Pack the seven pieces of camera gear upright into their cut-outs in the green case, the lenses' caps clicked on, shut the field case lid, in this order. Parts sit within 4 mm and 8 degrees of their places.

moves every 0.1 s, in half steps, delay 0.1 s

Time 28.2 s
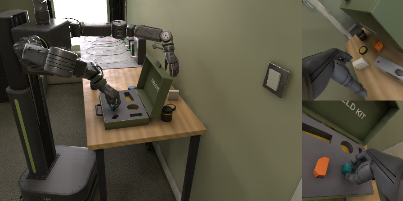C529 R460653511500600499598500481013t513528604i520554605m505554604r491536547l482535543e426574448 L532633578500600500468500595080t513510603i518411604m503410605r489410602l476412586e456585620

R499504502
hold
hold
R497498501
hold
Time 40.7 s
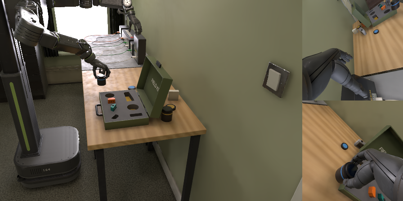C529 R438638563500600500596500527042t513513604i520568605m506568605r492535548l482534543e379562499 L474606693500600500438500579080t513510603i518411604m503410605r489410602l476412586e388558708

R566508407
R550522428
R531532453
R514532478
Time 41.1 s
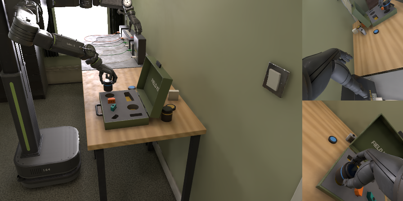C529 R449640548500600500596500527042t513513604i520568605m506568605r492535548l482534543e375561497 L474606693500600500438500579080t513510603i518411604m503410605r489410602l476412586e388558708

hold
hold
R497500501500502500500
hold
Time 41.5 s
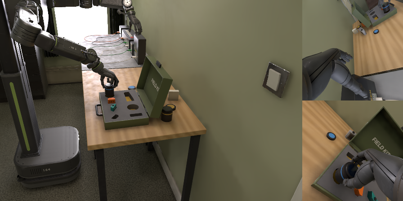C529 R450643546500600500596500527042t513513604i520568605m506568605r492535548l482534543e377562498 L474606693500600500438500579080t513510603i518411604m503410605r489410602l476412586e388558708

hold
R498502503501500498500
R498508503503500499500
R498512503
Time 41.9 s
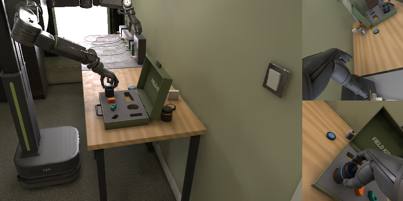C529 R450644546500600500596500526042t513513604i520568605m506568605r492535548l482534543e377562498 L474606693500600500438500579080t513510603i518411604m503410605r489410602l476412586e388558708

R497512501
R497514501
R497516501
R496520502
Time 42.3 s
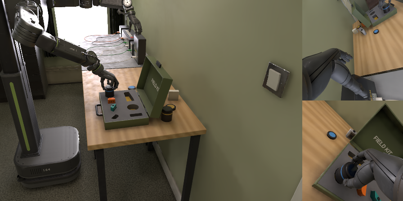C529 R450646546500600501596500526042t513513604i520568605m506568605r492535548l482534543e378563499 L474606693500600500438500579080t513510603i518411604m503410605r489410602l476412586e388558708

R496522502
R496526502
R497526501
R499522502
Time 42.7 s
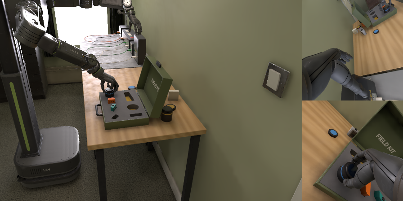C529 R450651546500600501596500526042t513513604i520568605m506568605r492535548l482534543e380563499 L474606693500600500438500579080t513510603i518411604m503410605r489410602l476412586e388558708

R499516502
hold
hold
hold
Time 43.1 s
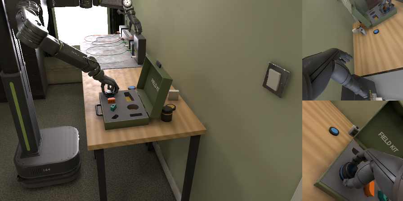C529 R451654546500600501596500526042t513513604i520568605m506568605r492535548l482534543e382564500 L474606693500600500438500579080t513510603i518411604m503410605r489410602l476412586e388558708

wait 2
R497500501t501510499i500495500m500495499
Rt500501500i500499500m500499500
Rt500499500i500501500m500501500
R497494501t500499500i500502500m500502500
R497478501t500498500i500502500m500502500
R498460503t500498500i500503500m500503500
R505444511495498497500t500493500i500505500m500505500r500500502l500499502
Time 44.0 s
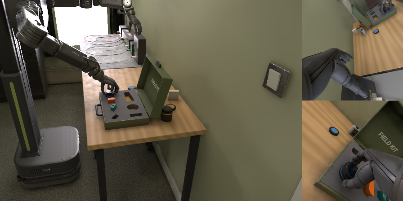C529 R450653546500600501596500526047t513510604i520570605m506570605r492535548l482534543e381564500 L474606693500600500438500579080t513510603i518411604m503410605r489410602l476412586e388558708

R515440524489496495500t500494500r500499503l500499504
R536444548478490493500t500496500l500499504
R555454570469486489500r500500505e576492541
R568466586461482486500
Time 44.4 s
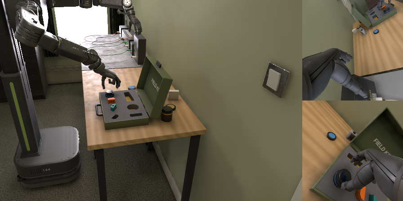C529 R453644549502600496596499528058t512504604i520574605m506574605r492534550l482533547e381563500 L474606693500600500438500579080t513510603i518411604m503410605r489410602l476412586e388558708

R573476589458480484500t500503500i500498500m500497500r500500504l500500503
R573482589457480481500t500505500i500495500m500495500
R572488591458480480500t500505500m500495500
R572492591459480478500t500501500i500499500m500499500
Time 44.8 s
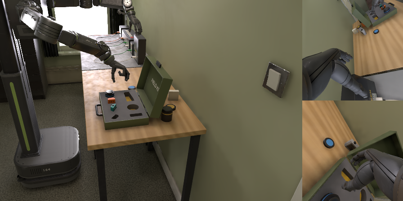C529 R465640562511596475592500539053t512506604i520572605m506572605r492534555l482533550e397562510 L474606693500600500438500579080t513510603i518411604m503410605r489410602l476412586e388558708

R573496589459480478500t500506500i500498500m500497500r500500499l501500499
R574498587460480476500t500502500m500498500r499500500l501500500e577510613
R576502584460480476500t500505500i500497500m500497500e567512616
R581508577462480475500t500499500i500499500m499500500e556518616
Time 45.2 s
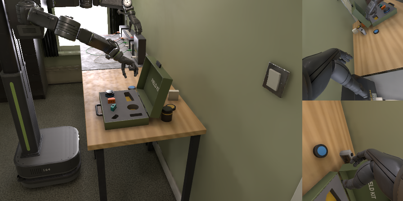C529 R479639575525586455587500549045t513511605i520569605m506568605r492534555l482533550e412564527 L474606693500600500438500579080t513510603i518411604m503410605r489410602l476412586e388558708

R585514568463480473500t500499500e546528616
R587526550467480474500m500501500
R584536529472482477500
R567540504481488485500
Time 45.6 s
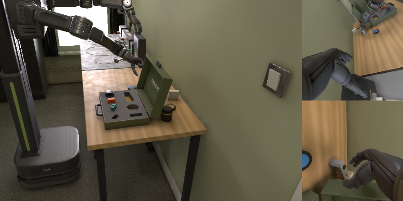C529 R494640586542570442581500558045t512511605i520568605m505568605r491534555l482533550e421567545 L474606693500600500438500579080t513510603i518411604m503410605r489410602l476412586e388558708

R548534489489494491500
R525522483
hold
hold
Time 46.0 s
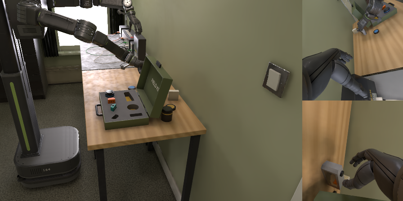C529 R504646586549561438578500562045t512510605i520568605m505568605r491534555l482533550e422574554 L474606693500600500438500579080t513510603i518411604m503410605r489410602l476412586e387557708

hold
hold
R503508492500496500500
R507518486
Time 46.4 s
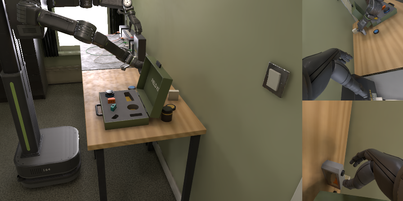C529 R504646586549561438578500562045t512510605i520568605m505568605r491534555l482533550e422574554 L474606693500600500438500579080t513510603i518411604m503410605r489410602l476412586e387558708

R514526476499496502500
R519530472
R523530469
R523530469t500503500i500497500m500497500
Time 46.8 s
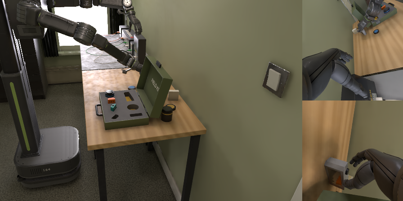C529 R507651582550561439577501564045t512510605i520568605m505568605r491534555l482533550e421577554 L474606693500600500438500579080t513510603i518411604m503410605r489410602l476412586e388558708

R523526472t500504500i500498500m500498500
R518524476t501513498i499494499m500494499r500500498l500500498
R511514483t500503500i500498500m500499500r501500500l500500499
Rt500498500m500499500l500500501
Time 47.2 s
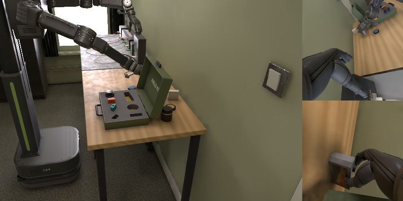C529 R511656577550562439577501564034t513518604i520564605m505564605r491533555l482533549e420581557 L474606693500600500438500579080t513510603i518411604m503410605r489410602l476412586e387558708

Rr500500501l500500501
Rt500501500i500497500m500498500
Rt500504500i500495500m500495500
Rt500505500i500495500
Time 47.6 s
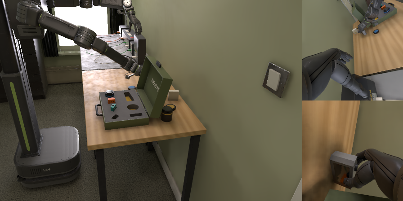C529 R511656577550561439577500564035t513516604i520563605m505563605r492533555l482533550e420582557 L474606693500600500438500579080t513510603i518411604m503410605r489410602l476412586e387558708

Rt500504500i500499500m500498500
Rt500505499i499497499m500498499
Rt501515497i499492498m500493498r500501498l500500498
Rt502524493i499487497m500489496r500500497l501500498
Rt502525492i499486497m499488496
Rt502526491i498486496m499487496r500500498l501501498
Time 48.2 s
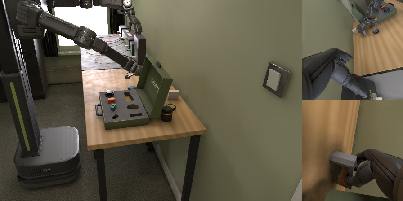C529 R511656577550561439577500564029t513519604i520560605m506560605r492534553l482533548e420582557 L474606693500600500438500579080t513510603i518411604m503410605r489410602l476412586e388558708

Rr500500498
Rr500500498l500500498
Rr500500498l500500498
hold
Ri499485496r500500498l500500498
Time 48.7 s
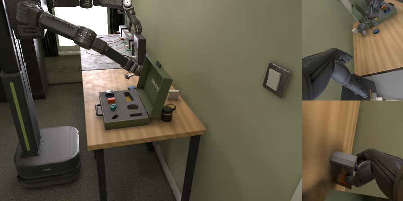C529 R511656577550561439577501564028t513520604i519560605m505560605r492534550l482534545e420582557 L474606693500600500438500579080t513510603i518411604m503410605r489410602l476412586e387558708

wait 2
Rr500501499l500501499
R496496499
hold
R496496499
Rr500501499l500501499
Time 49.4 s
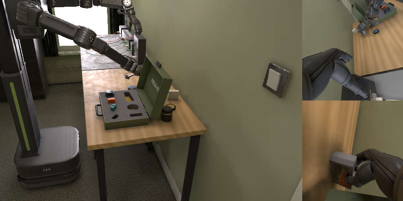C529 R511656576550561439577500564028t513519604i520560605m505560605r492534548l482534543e420582557 L474606693500600500438500579080t513510603i518411604m503410605r489410602l476412586e388558708

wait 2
R488486511
R476472525e506474494
R458452546e508458484
R440438561e509446482
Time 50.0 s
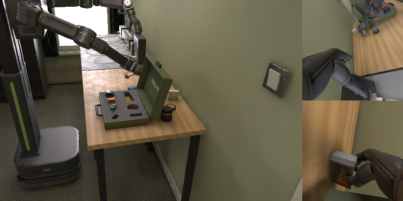C529 R510655578550562439577500564028t513519604i520560605m505560605r492535547l481535543e420581556 L474606693500600500438500579080t513510603i518411604m503410605r489410602l476412586e387557708

R423430569500502500500
R412430569500504500500
R394434552500510500500
R381440532500514500500e499464473
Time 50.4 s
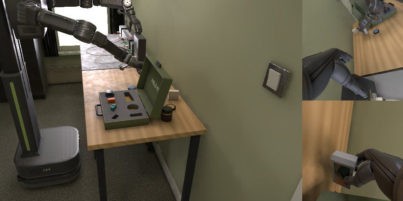C529 R500645588550562439577500564028t513519604i520560605m505560605r492535547l481535543e422572552 L474606693500600500438500579080t513510603i518411604m503410605r489410602l476412586e387557708

R378446496500518500500e495468463
R384454465500518500500e488470446
R403460426500516500500e478474428
R424468397500514500500
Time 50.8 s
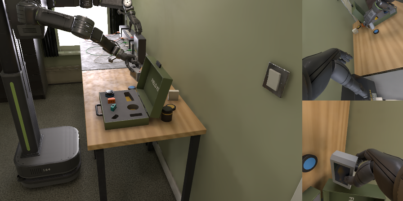C529 R481637591545562436582500557028t513519604i520560605m505560605r492535547l481535542e421566545 L474606693500600500438500579080t513510603i518411604m503410605r489410602l476412586e387558708

R448476375499512502500
R470484363499514502500
R494498360499518502500e448492415
R514510366500524500500e459496439
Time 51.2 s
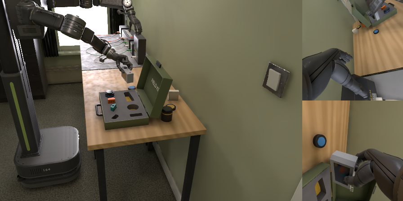C529 R470632572540562433586500552028t513519604i520560605m505560605r492535547l481535542e413563529 L474606693500600500438500579080t513510603i518411604m503410605r489410602l476412586e388558708

R529528383498526499500e478506471
R535542403498524499500e493518493
R527548437498518499500e503522507
R515546467e511520517
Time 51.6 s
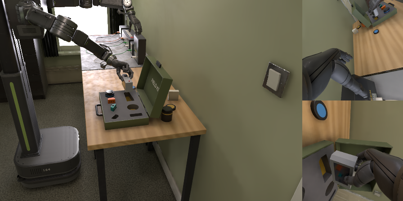C529 R474636551531562428592500540028t513519604i520560605m505560605r492535547l481535542e407563521 L474606693500600500438500579080t513510603i518411604m503410605r489410602l476412586e388558708

R503530488e511516517
R498514499
R496502502
hold
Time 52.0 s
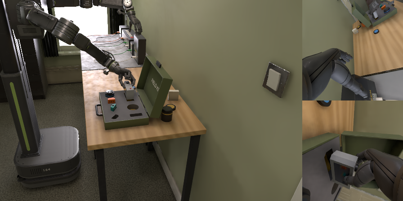C529 R476643547528562426594500535028t513519604i520560605m505560605r492535547l481535542e408566522 L474606693500600500438500579080t513510603i518411604m503410605r489410602l476412586e388557708

Rt500526491i498486496m500487495r499501500
hold
hold
hold
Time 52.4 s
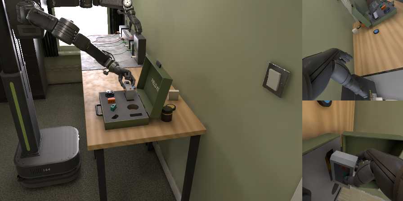C529 R476643547528562426593500536028t513519604i520560605m506560605r491536547l481535542e408566522 L474606693500600500438500579080t513510603i518411604m503410605r489410602l476412586e388557708

R498496503
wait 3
R498500503497502498500
R498502503493502496500
R498504506492502494500
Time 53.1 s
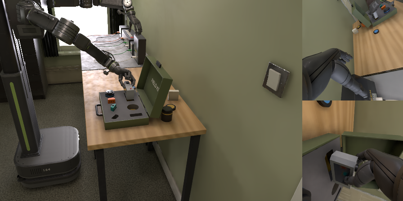C529 R476643547528562426594500535028t512519604i520560605m506560605r491536547l481535542e409566523 L474606693500600500438500579080t513510603i518411604m503410605r489410602l476412586e388557708

R499504504490502493500
R498506503
R497508501
R496512502
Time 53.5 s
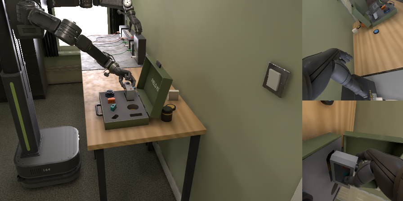C529 R476644547529557423594499534028t512519604i520560605m506560605r491536547l481535542e410568525 L474606693500600500438500579080t513510603i518411604m503410605r489410602l476412586e388557708

R496514502
R496518502
R497522501
R497526501
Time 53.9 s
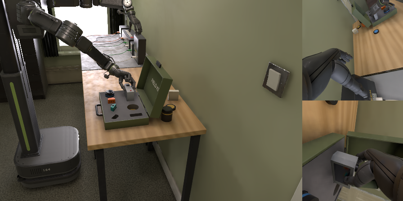C529 R476648547529557423594499534028t512519604i520560605m506560605r491536547l481535542e411570527 L474606693500600500438500579080t513510603i518411604m503410605r489410602l476412586e388557708

R497524501
R496520502
R496514502
hold
